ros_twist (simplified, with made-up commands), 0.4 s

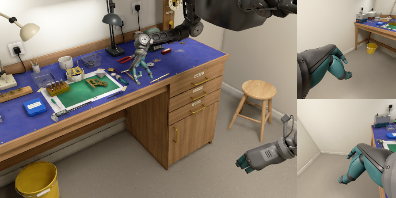R 360 -145 152, -11 70 -71, 99 15 0, 49, tips 15 3 125, 15 90 126, 6 44 74, -10 40 66. L 330 522 155, -7 -45 -89, -99 16 0, 20, tips 15 -22 125, 15 -71 125, 6 -43 74, -10 -40 66. Base. Camera 898 911 857, -38 -72 -57, -87 49 -3

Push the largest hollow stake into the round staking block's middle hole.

right_twist: {linear: {x: 0.000, y: 0.000, z: 0.000}, angular: {x: 0.00, y: 0.00, z: 0.00}}
right_gripper: {position: 0.049}
right_thumb: {thumb_x: 0.000, thumb_y: 0.000, thumb_z: 0.000}
right_index: {index_x: 0.000, index_y: 0.000, index_z: 0.000}
right_middle: {middle_x: 0.000, middle_y: 0.000, middle_z: 0.000}
right_ring: {ring_x: 0.000, ring_y: 0.000, ring_z: 0.000}
left_twist: {linear: {x: 0.000, y: 0.000, z: 0.000}, angular: {x: 0.00, y: 0.00, z: 0.00}}
left_gripper: {position: 0.020}
left_thumb: {thumb_x: 0.000, thumb_y: 0.000, thumb_z: 0.000}
left_index: {index_x: 0.000, index_y: 0.000, index_z: 0.000}
left_middle: {middle_x: 0.000, middle_y: 0.000, middle_z: 0.000}
left_ring: {ring_x: 0.000, ring_y: 0.000, ring_z: 0.000}
cmd_vel: {linear: {x: 0.059, y: 0.005}, angular: {z: -0.378}}
